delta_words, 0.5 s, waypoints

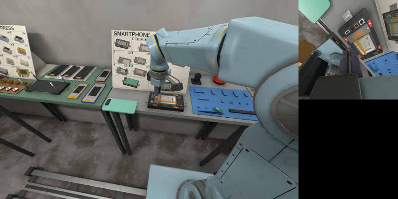R 35 328 360, -1 100 0, 53 0 85, 7. Base. Head 8 46. Camera 427, 0 72 70, 100 0 0

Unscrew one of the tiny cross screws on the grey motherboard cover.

R right 4 down 6 ccw 57 close 7 B500499500
